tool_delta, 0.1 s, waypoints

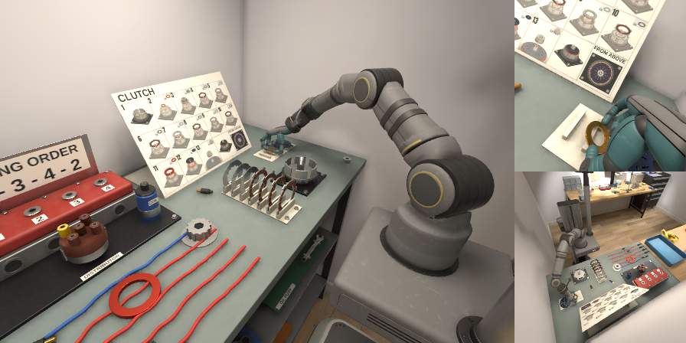R 64 444 890, -22 92 -31, -82 0 58, 22, tips 13 16 91, 14 63 91, 5 37 57. Base. Camera 452, 2 51 86, 100 -3 0

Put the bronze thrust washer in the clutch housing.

R507500483499500500485t501504499i501496499m500501497 B500500500
